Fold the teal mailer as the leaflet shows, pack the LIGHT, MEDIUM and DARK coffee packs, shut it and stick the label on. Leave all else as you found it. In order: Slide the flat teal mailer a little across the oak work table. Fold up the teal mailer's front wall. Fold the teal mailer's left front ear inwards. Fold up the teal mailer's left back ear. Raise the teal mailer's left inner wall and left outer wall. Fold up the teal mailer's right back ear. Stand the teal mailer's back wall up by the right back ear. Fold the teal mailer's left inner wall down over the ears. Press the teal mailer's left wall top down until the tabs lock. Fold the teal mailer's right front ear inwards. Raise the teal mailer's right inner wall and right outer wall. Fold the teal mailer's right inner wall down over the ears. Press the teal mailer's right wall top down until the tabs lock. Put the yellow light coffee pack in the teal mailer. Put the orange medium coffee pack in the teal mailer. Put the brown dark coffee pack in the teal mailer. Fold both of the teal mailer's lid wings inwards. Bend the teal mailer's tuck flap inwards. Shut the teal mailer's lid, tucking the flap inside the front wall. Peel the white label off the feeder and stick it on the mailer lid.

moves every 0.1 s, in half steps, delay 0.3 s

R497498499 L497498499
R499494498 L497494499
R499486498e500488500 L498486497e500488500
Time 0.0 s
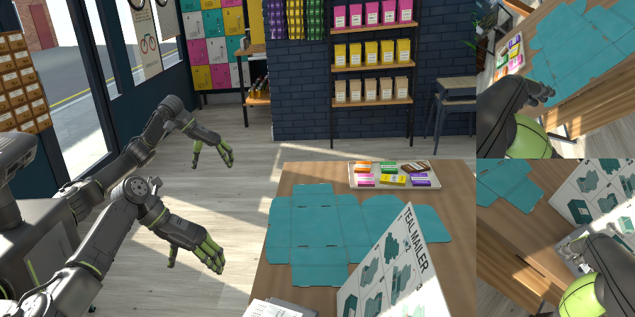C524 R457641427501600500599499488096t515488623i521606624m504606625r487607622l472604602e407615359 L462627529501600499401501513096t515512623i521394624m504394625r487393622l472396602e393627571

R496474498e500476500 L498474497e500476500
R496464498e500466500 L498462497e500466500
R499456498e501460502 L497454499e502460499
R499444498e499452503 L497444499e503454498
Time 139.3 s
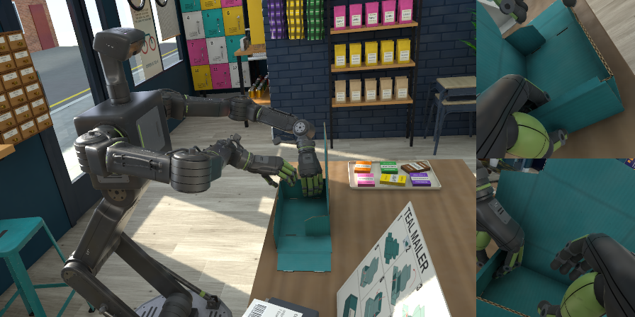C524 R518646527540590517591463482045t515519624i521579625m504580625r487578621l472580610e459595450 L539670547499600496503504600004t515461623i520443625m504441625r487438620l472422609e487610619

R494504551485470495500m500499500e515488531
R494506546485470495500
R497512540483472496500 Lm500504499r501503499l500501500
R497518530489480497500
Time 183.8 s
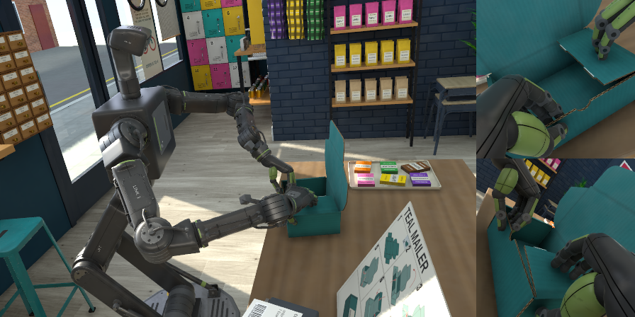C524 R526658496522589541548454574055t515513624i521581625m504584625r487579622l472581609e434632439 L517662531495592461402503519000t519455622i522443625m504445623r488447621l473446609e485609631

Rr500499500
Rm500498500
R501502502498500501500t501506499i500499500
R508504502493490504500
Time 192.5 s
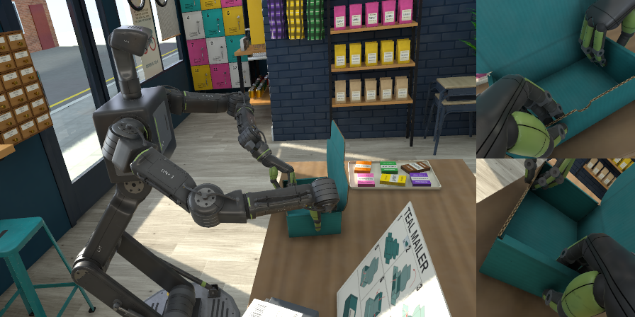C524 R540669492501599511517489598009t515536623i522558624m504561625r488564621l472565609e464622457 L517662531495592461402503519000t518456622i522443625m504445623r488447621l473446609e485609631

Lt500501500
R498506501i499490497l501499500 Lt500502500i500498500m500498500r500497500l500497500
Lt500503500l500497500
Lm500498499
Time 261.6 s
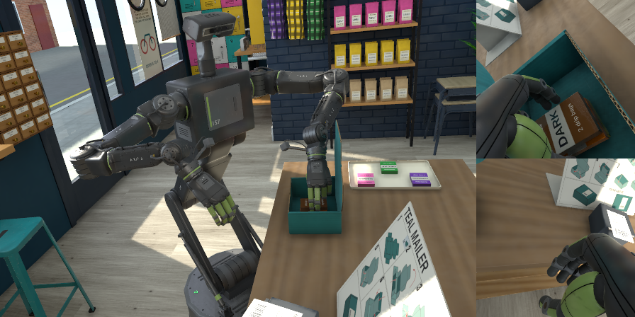C524 R472643480515598514569500428026t515527625i521567626m504567626r488567621l473570609e375605511 L541667521500600500514500599072t515497625i524410625m507410625r490460562l478459555e581592607

L499492503
L496464505e499476503
L494434509e503456508
L490424511500496500500e503452512
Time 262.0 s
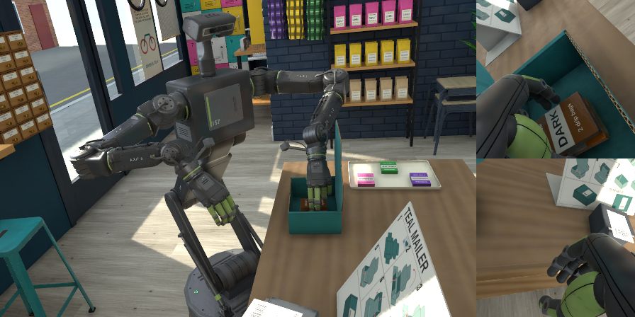C524 R472643480515598514569500428026t515527625i521567626m504567626r488567621l473570609e375605511 L541666521500600500514500599073t515497625i524409625m507410625r490460566l479462559e581592607

L487430513500494500500e501462509
L482438513500484500500e498466504
L480446513500474500500
L475456516500470500500
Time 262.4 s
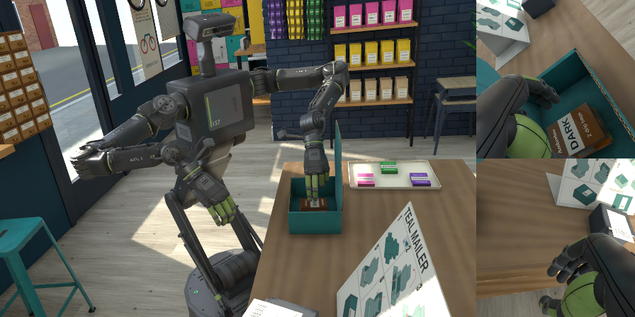C524 R472644480515598515569500428026t515527625i521567626m504567626r488567621l473570609e374605511 L539654522500600500513500599073t515497625i524409625m507410625r490460566l479462559e581585609

L475460516498472501500
L483478511500482500500
L494492506500494500500
hold
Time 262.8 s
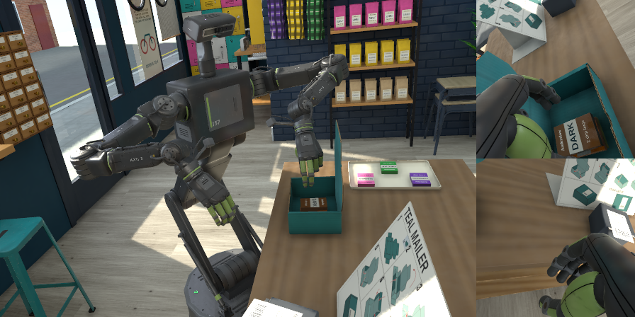C524 R472643479515598515569500428026t515527625i521567626m504567626r488567621l473570609e375606511 L535643525500600500495500600073t515497625i524409625m507410625r490460566l479462559e580579609

hold
hold
hold
hold
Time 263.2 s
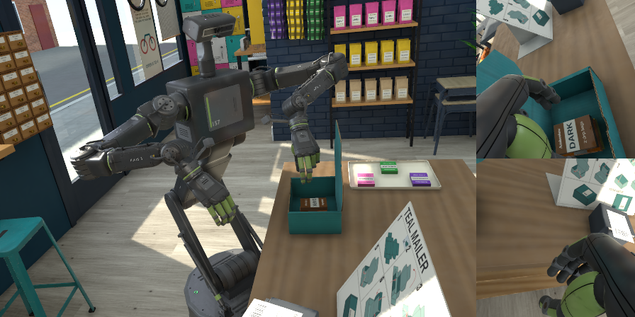C524 R472643480515598514569500428026t515527625i521567626m504567626r488567621l473570609e375606511 L533642526500600500489500599073t515497625i524409625m507410625r490460566l479462559e580577608

L499498503
hold
L499498503
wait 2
B499495506
B497487515
B495477527
B494468537
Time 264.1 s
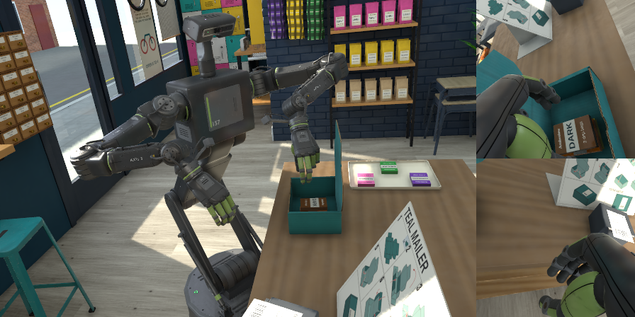C524 R472643480515598514569500428026t515527625i521567626m504567626r488567621l473570609e375605511 L533642526500600500489500599073t515497625i524409625m507410625r490460566l479462559e579577608

B493460546
B492453553
B492448560
B492444565
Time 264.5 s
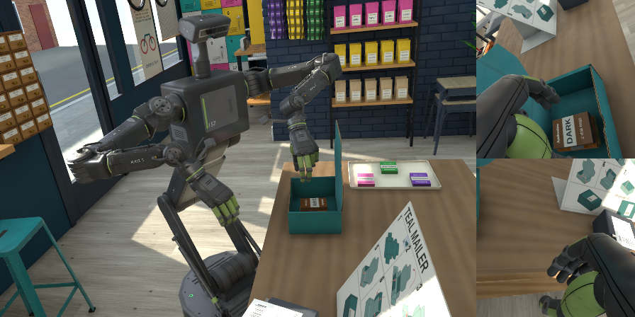C524 R475643477514598515574500433026t515527625i521567626m504567626r488567621l473570609e374605501 L532642528500600499482500598073t515497625i524409625m507410625r490460566l479462559e572577612

B491441568
B491440570
B491441569
B492443566
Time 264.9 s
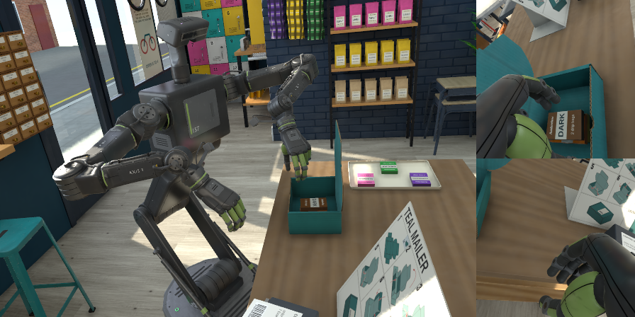C524 R479643470511598518585500447026t515527625i521567626m504567626r488567621l473570609e377606476 L526642530500600500465500594073t515497625i524409625m507410625r490460566l479462559e551577621

B492446562
B492451557
B493458549
B494465540
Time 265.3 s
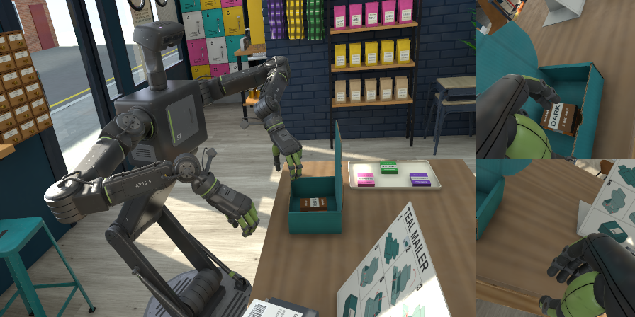C524 R486643463507598520594500466026t515527625i521567626m504567626r488567621l473570609e385606449 L520642531500600500447500585073t515497625i524409625m507410625r490460566l479462559e526577626

B495474531
B496483521
B498492509
hold
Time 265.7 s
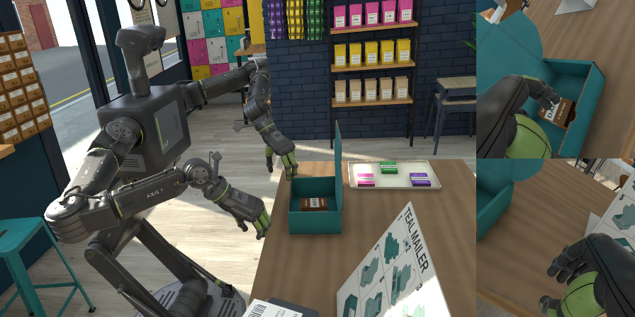C524 R492643459504598521598500480026t515527625i521567626m504567626r488567621l473570609e395606430 L516642532500600500435500576073t515497625i524409625m507410625r490460566l479462559e507578627

hold
hold
hold
hold
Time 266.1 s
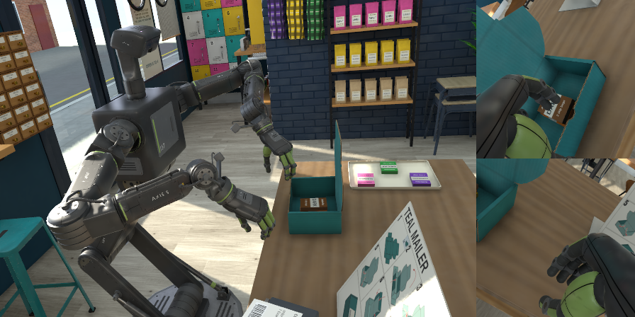C524 R494643459503598521599500484026t515527625i521567626m504567626r488567621l473570609e398606425 L515642532500600500432500573073t515497625i524409625m507410625r490460566l479462559e502578626

hold
hold
hold
hold
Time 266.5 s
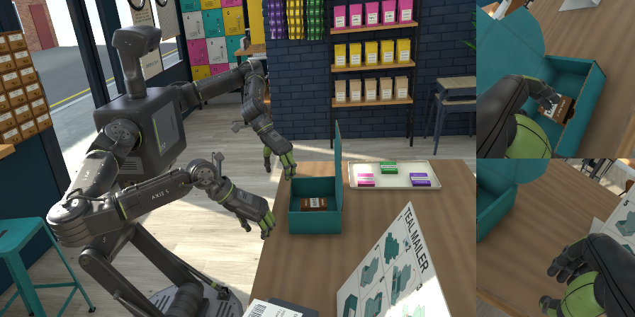C524 R494643459503598521599500484026t515527625i521567626m504567626r488567621l473570609e397605425 L515642532500600500432500573073t515497625i524409625m507410625r490460566l479462559e503577626

Lt500501500i499499500m499499500
R498498501 Lt500505500i499494501m499496501r500502510l501501503
Lt500510500i498489500m498490501r498493535l501501521
Lt500513499i498488499m498487500r496463553l498481544
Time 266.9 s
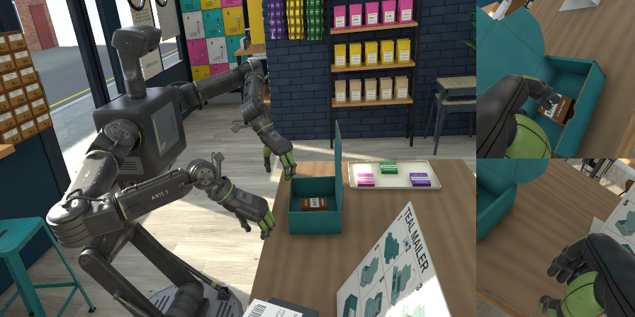C524 R494643459503598521599500484026t515527625i521567626m504567626r488567621l473570609e397606425 L515642532500600500432500573073t515497625i524409625m507410625r490460566l479462559e503577626

Lt500510498i498493499m498488499r496437545l492447544
Li499495498r497440522l492435522
Lt500503499r501466503l494453501
Lm500499500r501487498l500482495
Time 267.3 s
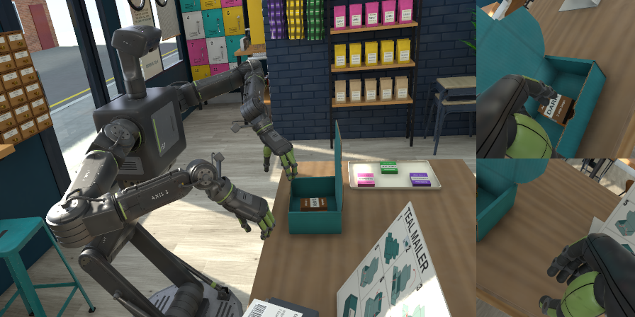C524 R494643459503598521599500484026t515527625i521567626m504567626r488567621l473570609e397605425 L515642532500600500432500573096t515508624i522397625m505399626r487443612l479457593e503577626

Ll501495498
Ll501496498
Li500496499
hold
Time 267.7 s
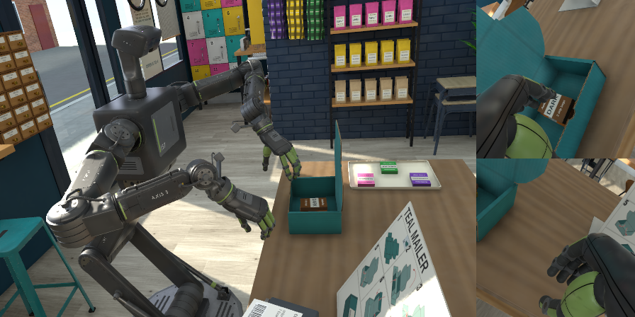C524 R494643459503598521599500484026t515527625i521567626m504567626r488567621l473570609e397605425 L515642532500600500432500573096t515512623i521398625m504394625r487395622l472399604e503577626

hold
hold
hold
hold
hold
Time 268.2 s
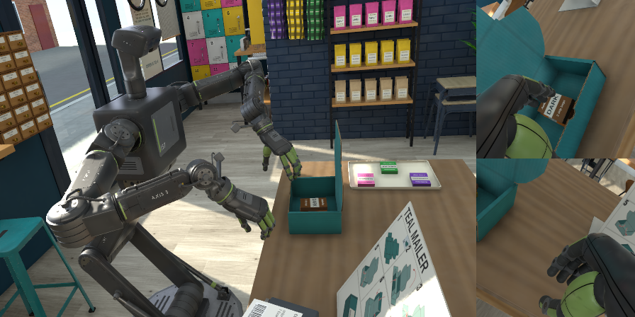C524 R494643459503598521599500484026t515527625i521567626m504567626r488567621l473570609e397605425 L515642532500600500432500573096t515513623i521394624m504394625r487393622l472396603e503577626

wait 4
R536476515506508499500t500493500i500507500m500507500r500507500l500507500 L514488519494488501500t500484501i500514501m500511500r501510500l500508504
R572456528514516496500 L532478536487474506500t500483501i500515501m500512500r501512500l500509505
R588448535516518495500 L540474546484470508500t500484501i500514500m500512500r500511500l500510505
R586450536516518495500 L540476546483470506500t500487500i500511500m500512500r500511500l500511503
R585450534516518495500 L537476543484470505500t500486500i500513500m500512500r500511500l500511502
R584452532516520495500 L535474542485470507500t500487500i500513500m500512500r500511500l500512501
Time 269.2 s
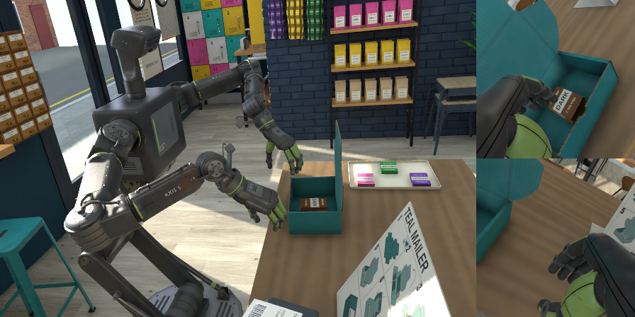C524 R504638463507596527597500477037t515521625i521573626m504573626r488573621l473576609e405610426 L519639537498600494424503564078t515498624i521408625m504404625r488403622l472404607e501578631

R585456530516520495500 L535474542485470507500t500496500i500510500m500512500r500511500l500507499e484500538
R588460527515518493500 L538476542484468505500t500498500i500505500m500506500r500511500l500502499e484496534
R591468525511512495500 L538474542484470505500t500498500m500505500r500505500l500503500
R595474523505508497500 L537476543485470507500i500501500m500503500r500504500
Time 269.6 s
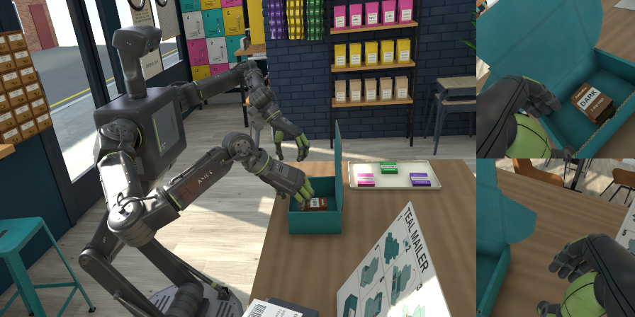C524 R525626471515591538593501462039t515520625i521574626m504574626r488574621l473577609e430614434 L528633546496598480410505543047t515483624i521423625m504419625r488418622l473420610e497579643

R599482518 L537476543485470507500t500499500i500501500m500501500l500503500
R594488514 L535476542486470504500t500492499i500505499m500503499
R556494507 L537476540486470504500t500497500i500502500m500501500
R517496501 L539476537484470505500t500492499i500504500m500503500
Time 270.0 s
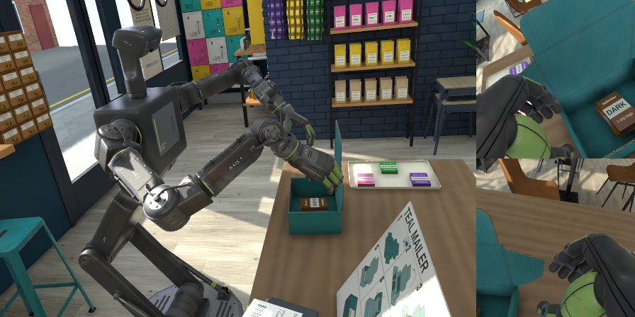C524 R543621476519589542590502456040t515520625i521574626m504574626r488574621l473577609e444613442 L536629554497595469403505523042t515482624i521426625m504425625r488424622l473422609e494579648

L541478528484470505500t500503501i500497501m500500501
L545480519487472506500
L555486505490480504500i500497500m500499500e512496481
L565488490494490501500t500502500e522492463
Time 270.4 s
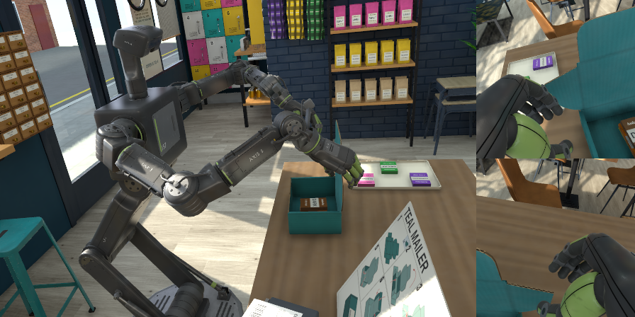C524 R554620477519589542590502456040t515520625i521574626m504574626r488574621l473577609e454609450 L545624562502591458400502501033t515476624i521429625m504427625r488425622l473424609e491581654

L574492479
L571494474
L543496482
R496498500 L512496493
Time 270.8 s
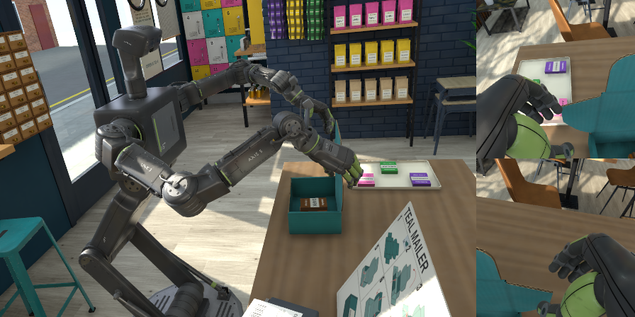C524 R554620477519589542590501456040t515520625i521574626m504574626r488574621l473577609e454610450 L558621562505588453401499488039t515480625i521426625m504426625r488425622l473423609e493580651

hold
hold
L498498501
hold
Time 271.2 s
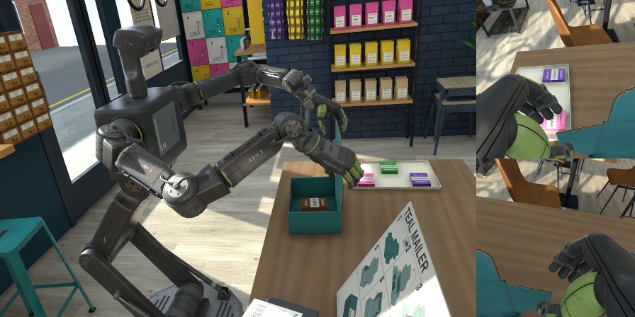C524 R554620477519589542590501456040t515520625i521574626m504574626r488574621l473577609e454610450 L566621559505588453401499489040t515480625i521426625m504426625r488425622l473423609e497580644

R501508506t500502500i500498500m500498500r500498500l500498500 L499510494t500496500i500501500m500501500r500502500l500502500
R502528518e500510504 L497528488t500492499i500504500m500502500
R504544526t500504499i500497499r500496500l500496500 L496542482t500496500i500502500m500501500r500504500l500504500
R505546527t500510498i500494499m500497499 L496546479t501488497i500507499m500504499
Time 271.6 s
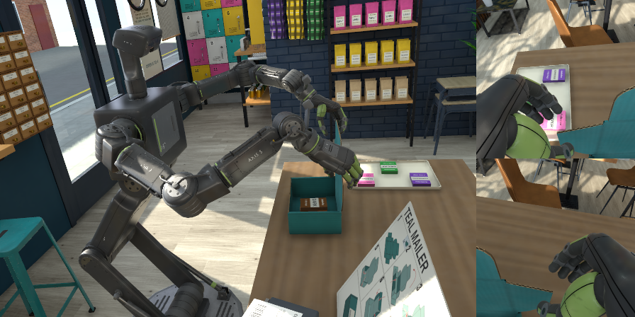C524 R554620477520589542590501456040t515520625i521574626m504574626r488574621l473577609e454610450 L566621559505588453401499488040t515480625i521426625m504426625r488425622l473424609e497581644

R505534523t500504499i500497499m500499499 L497536483t500498500i500502500m500501500
R500516512t500507499i500496499m500498499 L497516492t500491498i500505499m500503499
Rt500496501i500501500m500499500 Lt499506502i500498501m500501501
hold
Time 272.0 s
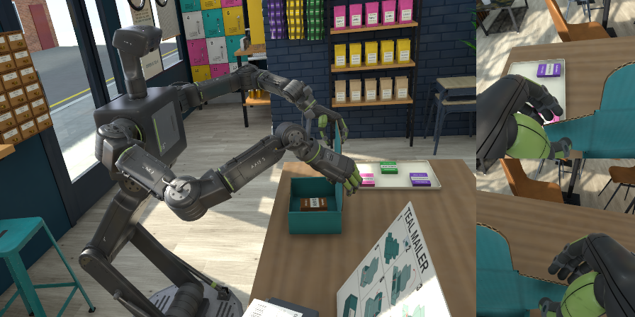C524 R555630482519589542590501456029t515526623i521569625m504571625r488571621l473573609e454613451 L566631555505588453401499489027t516471623i521431625m504429625r488429622l473427609e499584641

Rt500498501m500501501r500498500l500497500 Lt500503501i500499501m500499501r500503500l500503500
Rt500508499i500497500m500499500 Lt501494499i500504499m500501499
Rt500504499i500499500 Lt500499500i500502500m500503500l500502500
Rt501511497i499495499m500496499 Li500501500m500503500
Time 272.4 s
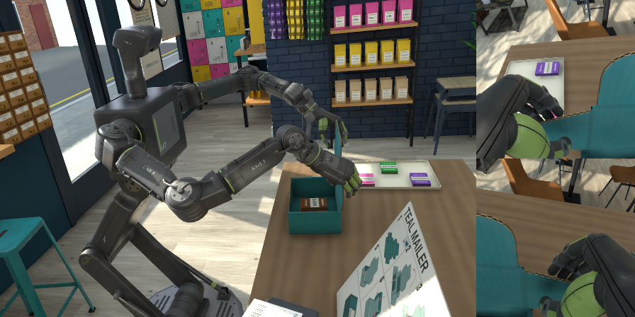C524 R555631483519589542590501456030t515525624i521569625m504570625r488570621l473573609e454614452 L566632554505588453401499488029t515474625i521431626m504430626r488429622l473428609e499585640

Rt500499501i500497501m500496501r500497500l500497500 Lt499501500i500502500m500504500r500503500l500503500
Rt500498500i500501500m500501500 Lt500497499m500500499
Rt500507498i500496499m500498499 Lt501491498i500505499m500501499l500502500
Rt500501500i500498500m500498500 Lt500498500i500501500
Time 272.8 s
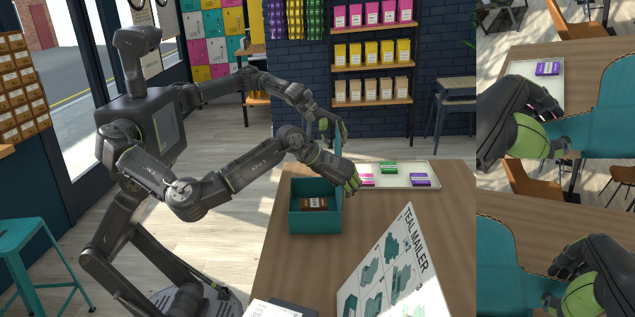C524 R555631483519589542590501456019t516533623i521566624m504568625r488568621l473570609e454614452 L566632554505588453401499488025t515472624i521433626m504432625r488432622l472430609e499585640

Rt500509498i500494499m500495499r500497500l500497500 Lt501493498i500504499m500503500r500502500l500503500
Rt499496502i500499501m500497501 Lt499502501i500501500m500503501
Rt500502500i500499500m500499500 Lm500503501l500502500
Rt501511497i500494498m500497499 Lt500499500i500501500m500499500
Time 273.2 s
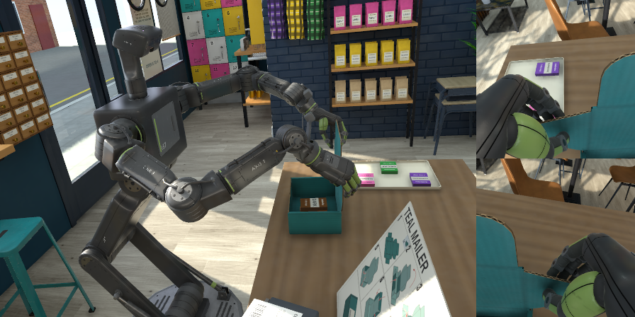C524 R555631483519589542590501456015t516535622i521563625m504566625r488565621l473567609e454614452 L566632554505588453401499488017t516467623i521437625m504433624r488435622l472433609e499585640

Rt500501500i500499500m500499500 Lt501486496i500507498m500503499
Rt501506498i500496499m500497499r500497500l500498500 Lt500497500i500501500m500502500
Rt501513495i499493498m500496499r500497499l500496500 Lt501493498i500503499m500504499r500503500l500503500
Rt502519492i499489496m501494498r500497499 Lt500506501i500496501m500499500r500501499l500505500
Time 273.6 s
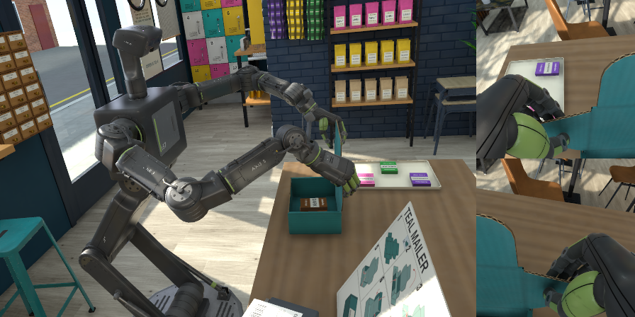C524 R555631483519589542590501456006t516540622i521559624m504562624r488563621l473564609e454614452 L566632554505588453401499488014t515466623i521438625m504436625r488437622l472435609e499585640

Rt502516493i500492497r500497499l500496500 Lt501495498i500503499m500502499r500503499l500502500
Rt502512495i500494498m500496499l500497500 Lt501488496i499506498m500503499r500503499l500501500
Rt503518491i500490496m500494498r500496499 Lt502483493i499510497m500505498l500502500
Rt503519491i499489496 Lt501486495i500506498m500503499
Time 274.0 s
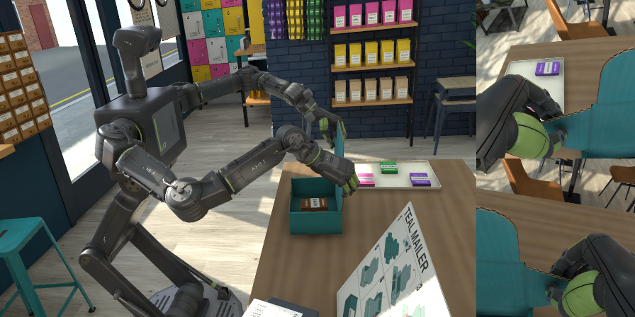C524 R555631483519589542590501456000t516543621i520555623m504559624r488563621l473561609e454614452 L566632554505588453401499488007t516461622i521440624m504438624r488438622l472439609e499585640

Rt503521489i499488495m500493497l500499500 Lt501486494i500507498m500504499r500504499
Rt503522489i499487495r501496499l500499500 Lt502483492i500509496
R494498501501508502500m500493498l500498500 L494496501501490502500t502481490i499511496m500505498r500505498
R486498504502522503500 L488496500499476503500t503479489i499512495m501505497e505488485
